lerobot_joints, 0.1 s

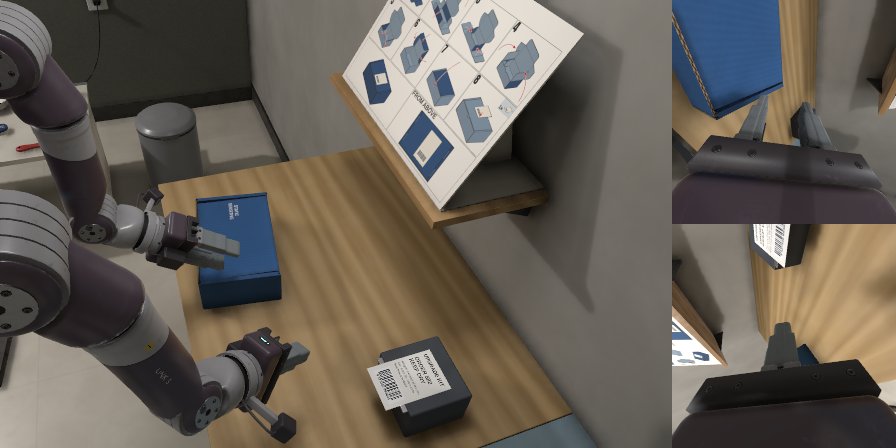R joints 2 26 46 94 -39 -45 -80, 551 -108 153, 71 42 -56, -48 -29 -83, 0. L joints -10 19 53 108 5 -56 -105, 490 127 142, 83 -8 -56, 51 -31 80, 44. Torso joints 752. Base. Camera 421 -530 846, 28 66 -69, 94 -34 5
{"right_j1.pos": 2.2, "right_j2.pos": 26.3, "right_j3.pos": 45.7, "right_j4.pos": 94.2, "right_j5.pos": -39.4, "right_j6.pos": -44.6, "right_j7.pos": -80.0, "right_grip.pos": 0, "left_j1.pos": -10.2, "left_j2.pos": 19.5, "left_j3.pos": 53.3, "left_j4.pos": 107.5, "left_j5.pos": 4.6, "left_j6.pos": -56.4, "left_j7.pos": -105.0, "left_grip.pos": 46, "t1.pos": 752.0, "forward.pos": 0.0, "left.pos": 0.0, "turn_left.pos": 0.0}

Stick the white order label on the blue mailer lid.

{"right_j1.pos": 5.6, "right_j2.pos": 22.8, "right_j3.pos": 44.5, "right_j4.pos": 97.5, "right_j5.pos": -44.3, "right_j6.pos": -44.1, "right_j7.pos": -77.7, "right_grip.pos": 0, "left_j1.pos": -19.4, "left_j2.pos": 25.8, "left_j3.pos": 54.5, "left_j4.pos": 100.1, "left_j5.pos": 11.6, "left_j6.pos": -61.8, "left_j7.pos": -103.3, "left_grip.pos": 46, "t1.pos": 752.0, "forward.pos": 0.0, "left.pos": 0.0, "turn_left.pos": 0.0}
